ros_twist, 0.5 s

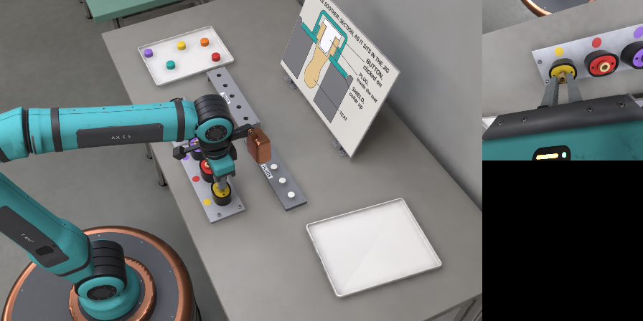R 423 37 926, 1 -1 -100, -28 96 -1, 17. Camera 407 -778 2003, 6 63 -78, 99 -13 -4

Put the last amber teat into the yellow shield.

twist: {linear: {x: 0.000, y: 0.001, z: -0.022}, angular: {x: 0.00, y: 0.00, z: 0.00}}
gripper: {position: 0.000}
